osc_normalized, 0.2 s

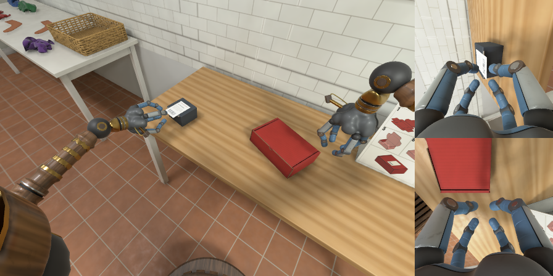R 633 -384 170, -1 0 -100, -8 -100 0, 44, tips 0 -32 179, 32 0 179, 0 32 179, -32 0 179. L 755 355 99, 75 -57 -34, -62 -42 -67, 39, tips 0 30 179, 29 0 179, 0 -29 179, -29 0 179. Base. Camera 112 13 726, 64 11 -76, 17 -99 0

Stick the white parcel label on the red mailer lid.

[0.000, 0.000, 0.000, 0.000, 0.000, 0.000, 0.55, 0.000, 0.000, 0.000, 0.000, 0.000, 0.000, 0.000, 0.000, 0.000, 0.000, 0.000, 0.000, 0.048, -0.005, -0.074, -0.001, 0.014, 0.011, 0.63, 0.000, -0.019, 0.000, -0.012, 0.000, 0.001, 0.000, 0.018, 0.001, 0.011, 0.000, 0.001, 0.000, 0.000, 0.000]
